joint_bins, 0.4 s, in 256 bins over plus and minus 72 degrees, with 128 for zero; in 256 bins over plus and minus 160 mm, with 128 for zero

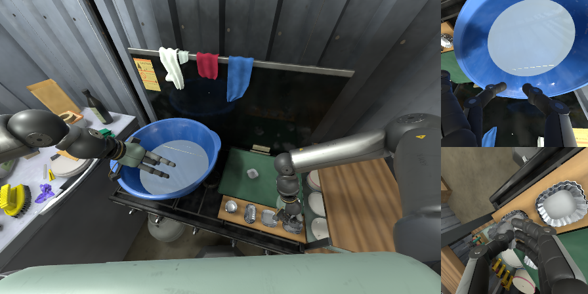R joints 88 41 -130 119 -74 -8 123, 289 -311 785, -30 -28 -91, 66 63 -41, 0, tips 0 -9 144, 23 4 145, 0 7 146, -23 6 145. L joints 106 77 -107 135 -59 -10 21, 475 252 1006, 42 -28 -87, 57 82 1, 27, tips 0 23 145, 23 -102 129, 0 -21 146, -23 -103 129. Torso joints 756. Base. Head -2 50. Camera 131 -3 1478, 64 -2 -77, -3 -100 0

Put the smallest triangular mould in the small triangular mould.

127 132 127 129 131 124 126 0 128 128 128 128 128 128 128 128 128 128 128 128 128 128 128 128 128 128 128 54 128 128 128 128 128 128 128 128 128 128 128 128 128 128 128 128 128 128
